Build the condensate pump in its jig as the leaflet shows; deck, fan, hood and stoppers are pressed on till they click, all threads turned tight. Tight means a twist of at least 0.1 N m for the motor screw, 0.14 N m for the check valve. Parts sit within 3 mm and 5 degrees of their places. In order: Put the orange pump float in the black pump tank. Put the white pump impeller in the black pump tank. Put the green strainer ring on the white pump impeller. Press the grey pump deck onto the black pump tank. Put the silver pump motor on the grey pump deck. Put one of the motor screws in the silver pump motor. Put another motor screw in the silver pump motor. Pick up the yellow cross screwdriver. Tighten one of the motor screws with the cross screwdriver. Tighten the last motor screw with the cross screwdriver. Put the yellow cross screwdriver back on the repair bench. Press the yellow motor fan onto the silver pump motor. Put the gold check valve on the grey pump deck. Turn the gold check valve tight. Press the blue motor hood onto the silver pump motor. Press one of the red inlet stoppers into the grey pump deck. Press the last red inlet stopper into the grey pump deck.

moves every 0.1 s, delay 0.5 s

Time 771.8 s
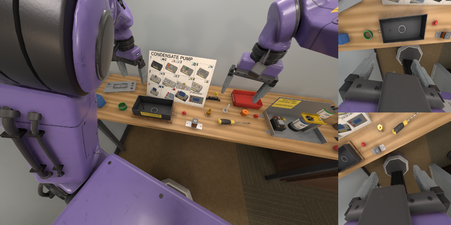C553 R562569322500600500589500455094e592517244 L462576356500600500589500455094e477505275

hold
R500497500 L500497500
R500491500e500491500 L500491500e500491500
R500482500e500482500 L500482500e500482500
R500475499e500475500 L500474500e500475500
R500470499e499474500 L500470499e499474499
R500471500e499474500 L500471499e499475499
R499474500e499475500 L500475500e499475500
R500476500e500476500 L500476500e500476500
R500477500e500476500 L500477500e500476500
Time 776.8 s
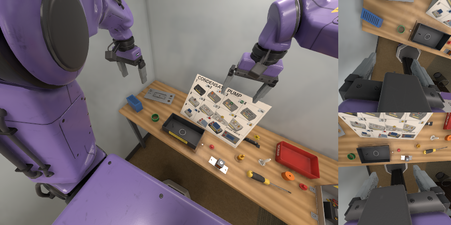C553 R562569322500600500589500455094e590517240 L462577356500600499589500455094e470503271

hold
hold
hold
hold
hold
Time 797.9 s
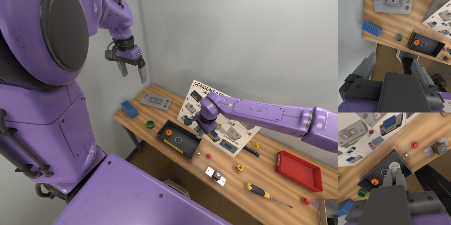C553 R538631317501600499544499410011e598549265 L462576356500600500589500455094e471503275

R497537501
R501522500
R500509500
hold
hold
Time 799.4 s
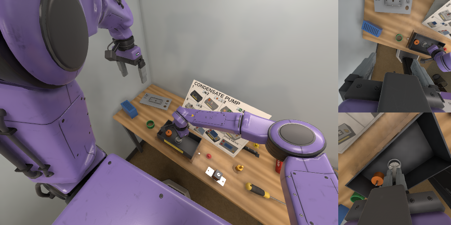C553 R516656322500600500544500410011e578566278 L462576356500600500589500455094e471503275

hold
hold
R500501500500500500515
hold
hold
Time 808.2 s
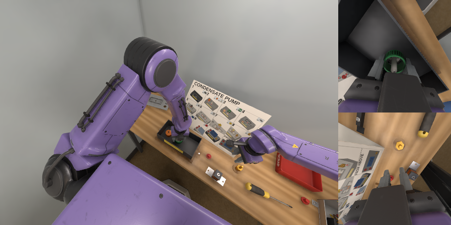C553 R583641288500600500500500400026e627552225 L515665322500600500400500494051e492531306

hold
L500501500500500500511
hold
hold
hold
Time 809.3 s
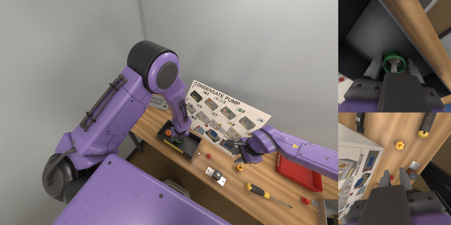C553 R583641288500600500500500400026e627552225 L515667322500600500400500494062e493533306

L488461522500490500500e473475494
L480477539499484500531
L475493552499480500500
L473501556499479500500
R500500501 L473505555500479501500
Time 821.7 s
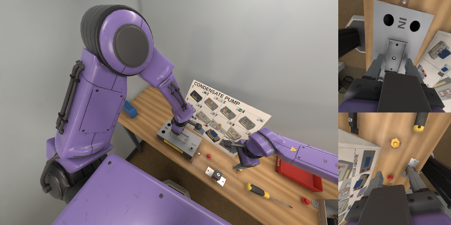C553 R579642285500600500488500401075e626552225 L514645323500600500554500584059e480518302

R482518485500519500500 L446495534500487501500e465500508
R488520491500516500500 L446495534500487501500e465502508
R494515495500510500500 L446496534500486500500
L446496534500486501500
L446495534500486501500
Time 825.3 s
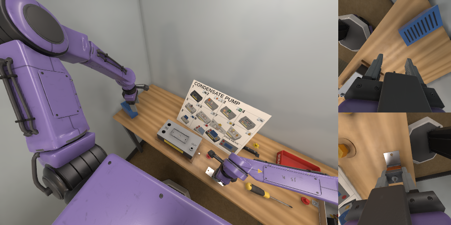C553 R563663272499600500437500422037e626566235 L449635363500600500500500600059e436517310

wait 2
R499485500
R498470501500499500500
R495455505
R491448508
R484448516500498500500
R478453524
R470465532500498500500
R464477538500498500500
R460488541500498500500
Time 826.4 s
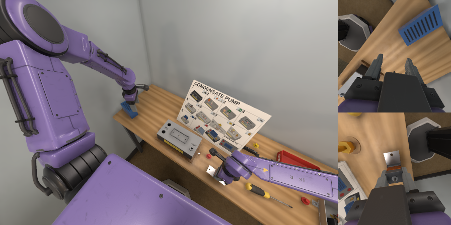C553 R562654273499600500438500422038e626561233 L449635363500600500500500600059e436517310

R459495543500498500500
R458498543
R458499543501498500500
R459500543
R459501543501498501500
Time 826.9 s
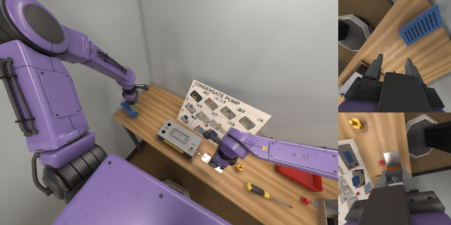C553 R551635285500600500440500420038e619552244 L449635363500600500500500600059e436517310

R460504542
R462507540501498501500
R471513531
R481516521502499500500
R492513510
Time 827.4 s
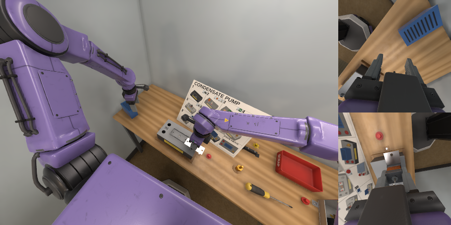C553 R532634305501600499442499418038e600553265 L449635363500600500500500600059e436517310

hold
hold
hold
hold
hold
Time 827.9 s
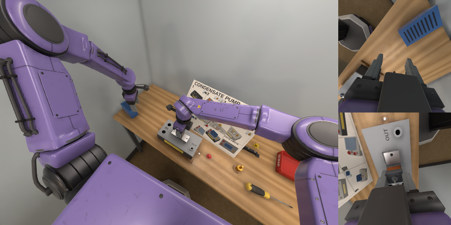C553 R516639321500600499444499417038e583559275 L449635363500600500500500600059e436517310

hold
hold
R500500499
hold
hold
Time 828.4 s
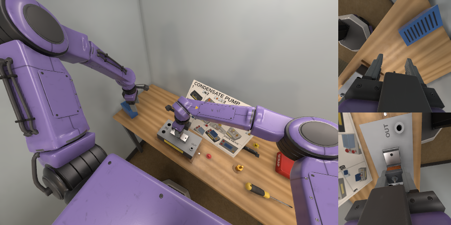C553 R515640322500600500444500417038e581560276 L449635363500600500500500600059e436517310

hold
R501500500499500499500
R502502501499501499500
R501504501
R500506500
R500508499
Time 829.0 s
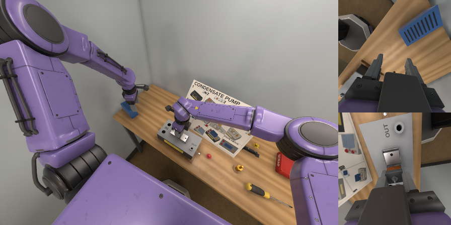C553 R515641322500600500444500417038e581560276 L449635363500600500500500600059e436517310

R500509499
R500506500
R500502500
hold
hold
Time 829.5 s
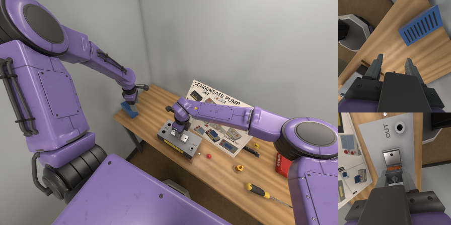C553 R516643322501600499444500417038e581561276 L449635363500600500500500600059e436517310

R501501500500500500516
hold
hold
hold
hold
hold
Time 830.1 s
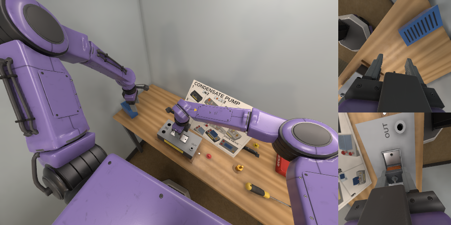C553 R516645322500600500444500417038e581563277 L449635363500600500500500600059e436517310

R500485500
R500469500500501500500
R502454499500509500500
R506448498500519500500
R517450495500529500500
R529456493499534500468
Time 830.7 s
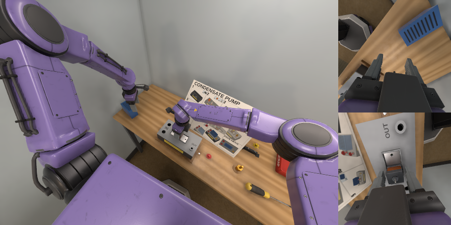C553 R516645322500600499444500417054e581563277 L449635363500600500500500600059e436517310

R541468490499536500500
R549479489499537500500
R554490487500537499500
R556496487500537499500
R556499487499537499500
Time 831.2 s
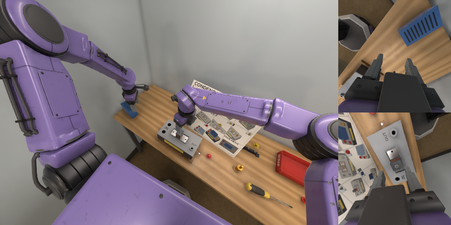C553 R520624321500600500424500435054e585552273 L449635363500600500500500600059e436517310

R556500487499537500500
R556501487499537500500
R556501486500537500500
R557501486500537499500
R557501486499537499500
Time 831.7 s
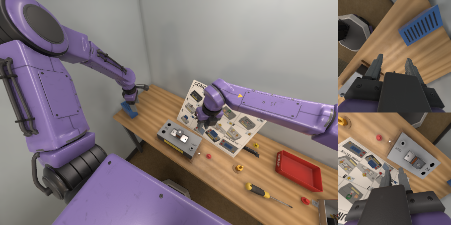C553 R543616316500600500401500489022e602547261 L449635363500600500500500600059e436517310

R556500487499537499500
R556500487499537499500
R556501487500537499500
R556501487500537500500
R557501487500537500500e512511469
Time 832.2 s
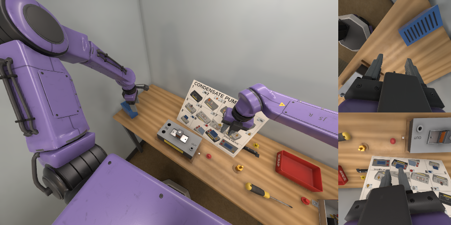C553 R569616310500600501412499547022e618549244 L449635363500600500500500600059e436517310

R557500487499538500500e510511471
R556501487499537499500
R556501488499537499500
R556501489500537499500
R553502493500537499500
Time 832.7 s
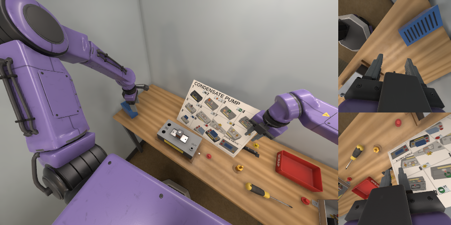C553 R595616304499600501454499589022e626552228 L449635363500600500500500600059e436517310

R535512502500536499500
R514525511499536500500
R500541514499536500500
R495550510500537499500
R496555505500537499500
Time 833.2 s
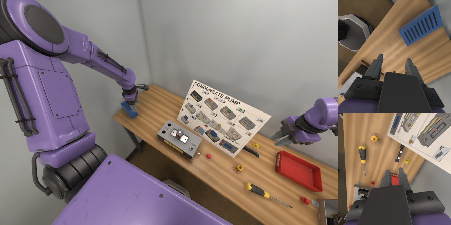C553 R622616299500600500514500599022e630556216 L449635363500600500500500600059e436517310

R497556502501536499500
R498557501501536500500
R498555501501535500500
R499548501501529500500
R499538500501522500500
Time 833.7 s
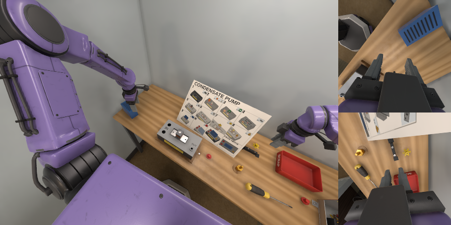C553 R627632302500600499567500574022e630561219 L449636363500600500500500600059e436517310

R499522500501512500500
R499509500
hold
R499500500500500500500
hold
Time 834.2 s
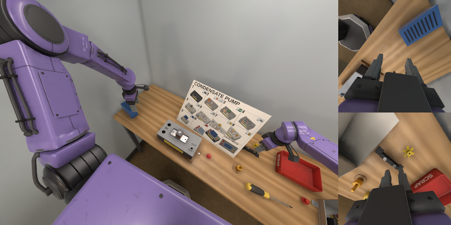C553 R627657303500600499596500528022e629572224 L449635363500600500500500600059e436517310

R500501500
R500505500
R500510501
R500511501
R500510501
hold
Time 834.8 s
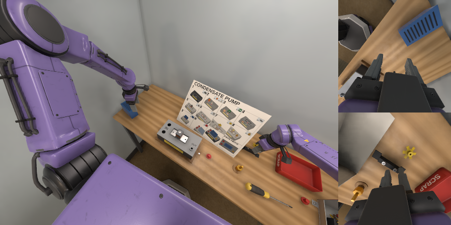C553 R626661303500600500598500521022e629574225 L449635363500600500500500600059e436517310

hold
hold
R500501500500500500478
hold
hold
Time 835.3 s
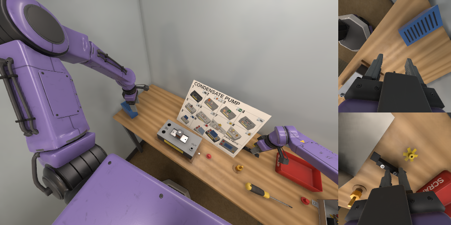C553 R626665304500600500598500521022e629576227 L449635363500600500500500600059e436517310

hold
hold
hold
R499487500500499500500
R499472500500498500500
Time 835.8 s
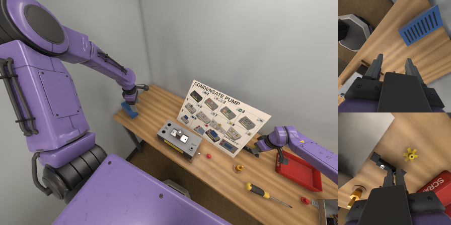C553 R627665304500600500598500521010e629576227 L449635364500600500500500600059e436517310

R499454501500495500500
R497446500499493500500
R495440500499491500500
R493439501499491500500e500479494
R489440501499491500500e499480495
R484442502499491500500e498480498
R474446503499490500500
R464454505499490500500
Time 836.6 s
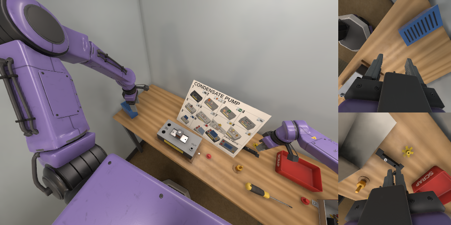C553 R626650304500600500597500526010e630570224 L449635363500600500500500600059e436517310

R453472506499490500500
R446490507500491501500
R442506507500491501500
R442514507500491501500
R441517507500491501500
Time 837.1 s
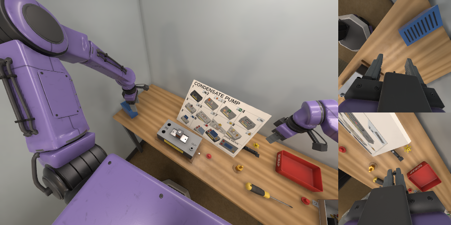C553 R620622305501600500592499540010e629560222 L449635364500600500500500600059e436517310

R441518507500491501500
R441518507500491501500
R442517508501491500500
R442517508501490500500
R441517507500490501500
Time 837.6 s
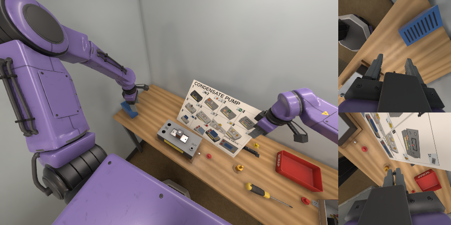C553 R595618307501600499584500554010e626556230 L449635363500600500500500600059e436517310

R441517507500491501500
R441518507500491501500
R442519508501491501500
R443519508501491501500
R445522507501491501500
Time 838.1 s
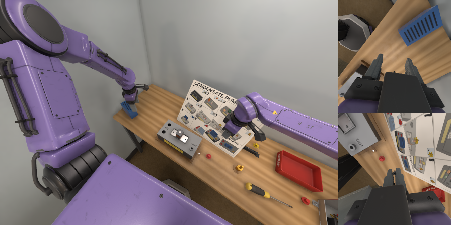C553 R568626311501600499575500566010e619558246 L449635363500600500500500600059e436517310

R449525507501491500500
R463528505501493500500
R479527503501495500500
R492518501
hold
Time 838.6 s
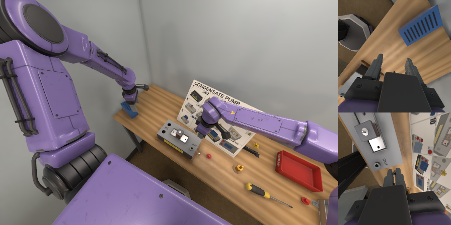C553 R540635314501600499564500576010e605563264 L449635363500600500500500600059e436517310

R500502500500500501500
R500500500
hold
hold
hold
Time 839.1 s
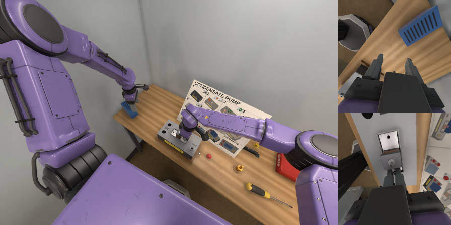C553 R525646316501600499556500583010e593570272 L449635363500600500500500600059e436517310

R502500501
R502501502501500500500
R502504502
R501507500
R500507500
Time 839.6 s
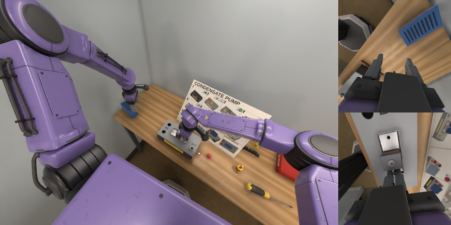C553 R524646316500600499556500583010e593571272 L449635363500600500500500600059e436517310

R500505500
R500505500
hold
hold
R500503499
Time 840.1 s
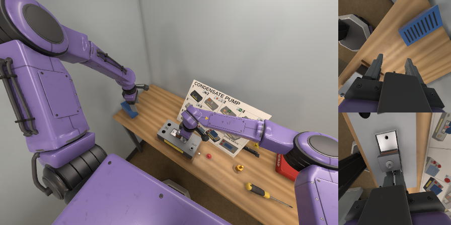C553 R525648316500600500556500583010e593571272 L449635363500600500500500600059e436517310

R499502499
R500501499
hold
R501501499
R501501500
hold
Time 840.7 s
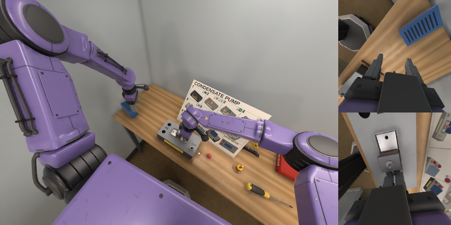C553 R525648317500600501556499583010e593571272 L449635364500600500500500600059e436517310

R500501501
hold
R499501500
hold
R499501499
hold
R500501499
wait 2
